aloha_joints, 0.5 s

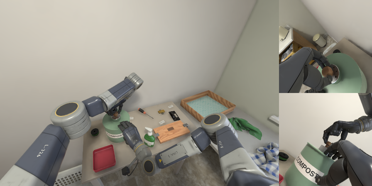R joints 24 70 -133 97 -49 -70 129, 511 31 116, 72 38 -58, 51 27 81, 62, tips 15 8 125, 21 85 125, 4 86 125, -12 86 122, -27 88 109. L joints -13 89 -88 29 58 -115 129, 600 66 190, 1 2 -100, 6 -100 -2, 23, tips 15 -28 124, 24 -65 125, 6 -67 125, -10 -43 56, -22 -41 51. Torso joints 506. Base. Camera 120 -13 661, 81 -11 -58, -14 -99 0
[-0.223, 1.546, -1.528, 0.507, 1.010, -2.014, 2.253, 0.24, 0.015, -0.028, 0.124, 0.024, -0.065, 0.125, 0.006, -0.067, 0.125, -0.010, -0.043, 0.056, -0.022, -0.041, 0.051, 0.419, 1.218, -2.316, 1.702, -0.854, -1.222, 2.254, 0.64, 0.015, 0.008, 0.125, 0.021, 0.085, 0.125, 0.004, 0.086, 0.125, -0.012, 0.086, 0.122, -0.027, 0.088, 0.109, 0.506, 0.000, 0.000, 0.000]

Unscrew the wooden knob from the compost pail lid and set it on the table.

[-0.105, 1.547, -1.532, 0.759, 0.985, -1.954, 2.120, 0.29, 0.015, -0.025, 0.124, 0.024, -0.068, 0.125, 0.006, -0.070, 0.126, -0.010, -0.044, 0.055, -0.021, -0.041, 0.051, 0.417, 1.218, -2.317, 1.694, -0.824, -1.196, 2.252, 0.49, 0.015, 0.008, 0.125, 0.020, 0.074, 0.125, 0.004, 0.072, 0.123, -0.012, 0.086, 0.122, -0.027, 0.087, 0.109, 0.506, 0.000, 0.000, 0.000]
